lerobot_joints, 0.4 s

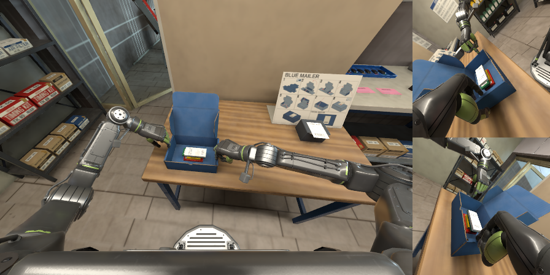R joints 55 52 -85 117 36 -25 28, 426 -50 91, 20 30 -93, 52 77 36, 0, tips 21 44 80, 18 47 124, 6 43 75, -10 40 66, -23 39 59. L joints 35 33 -21 84 82 -90 -75, 490 204 97, 12 -12 -99, 8 99 -11, 19, tips 15 -23 125, 15 -70 125, 7 -44 74, -10 -40 66, -22 -39 60. Torso joints 459. Base. Head 0 50. Camera 100 1 623, 64 0 -77, 0 -100 0
{"right_j1.pos": 54.9, "right_j2.pos": 51.5, "right_j3.pos": -84.7, "right_j4.pos": 117.2, "right_j5.pos": 36.3, "right_j6.pos": -24.6, "right_j7.pos": 27.7, "right_grip.pos": 0, "right_thumb_x.pos": 21.2, "right_thumb_y.pos": 43.7, "right_thumb_z.pos": 80.3, "right_index_x.pos": 17.7, "right_index_y.pos": 47.1, "right_index_z.pos": 124.3, "right_middle_x.pos": 6.4, "right_middle_y.pos": 43.4, "right_middle_z.pos": 74.5, "right_ring_x.pos": -9.9, "right_ring_y.pos": 39.8, "right_ring_z.pos": 65.9, "right_little_x.pos": -22.5, "right_little_y.pos": 39.0, "right_little_z.pos": 59.4, "left_j1.pos": 34.8, "left_j2.pos": 33.2, "left_j3.pos": -20.6, "left_j4.pos": 84.2, "left_j5.pos": 81.8, "left_j6.pos": -90.4, "left_j7.pos": -75.5, "left_grip.pos": 20, "left_thumb_x.pos": 15.0, "left_thumb_y.pos": -23.0, "left_thumb_z.pos": 124.6, "left_index_x.pos": 14.9, "left_index_y.pos": -70.3, "left_index_z.pos": 125.4, "left_middle_x.pos": 6.7, "left_middle_y.pos": -43.5, "left_middle_z.pos": 74.3, "left_ring_x.pos": -10.2, "left_ring_y.pos": -40.4, "left_ring_z.pos": 66.3, "left_little_x.pos": -21.5, "left_little_y.pos": -38.8, "left_little_z.pos": 59.9, "t1.pos": 458.7, "forward.pos": 0.0, "left.pos": 0.0, "turn_left.pos": 0.0, "pan.pos": 0.0, "tilt.pos": 50.0}

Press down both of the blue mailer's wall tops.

{"right_j1.pos": 54.1, "right_j2.pos": 51.0, "right_j3.pos": -85.0, "right_j4.pos": 115.9, "right_j5.pos": 35.8, "right_j6.pos": -23.8, "right_j7.pos": 27.4, "right_grip.pos": 0, "right_thumb_x.pos": 21.2, "right_thumb_y.pos": 43.8, "right_thumb_z.pos": 79.8, "right_index_x.pos": 17.4, "right_index_y.pos": 48.0, "right_index_z.pos": 124.3, "right_middle_x.pos": 6.1, "right_middle_y.pos": 43.1, "right_middle_z.pos": 74.6, "right_ring_x.pos": -9.9, "right_ring_y.pos": 39.8, "right_ring_z.pos": 65.8, "right_little_x.pos": -22.5, "right_little_y.pos": 39.0, "right_little_z.pos": 59.3, "left_j1.pos": 34.6, "left_j2.pos": 32.6, "left_j3.pos": -21.3, "left_j4.pos": 82.2, "left_j5.pos": 81.1, "left_j6.pos": -89.8, "left_j7.pos": -76.5, "left_grip.pos": 19, "left_thumb_x.pos": 15.1, "left_thumb_y.pos": -23.3, "left_thumb_z.pos": 124.6, "left_index_x.pos": 14.7, "left_index_y.pos": -70.3, "left_index_z.pos": 125.4, "left_middle_x.pos": 6.7, "left_middle_y.pos": -43.6, "left_middle_z.pos": 74.5, "left_ring_x.pos": -10.2, "left_ring_y.pos": -40.5, "left_ring_z.pos": 66.3, "left_little_x.pos": -21.0, "left_little_y.pos": -39.3, "left_little_z.pos": 59.6, "t1.pos": 458.6, "forward.pos": 0.0, "left.pos": 0.0, "turn_left.pos": 0.0, "pan.pos": 0.0, "tilt.pos": 50.0}
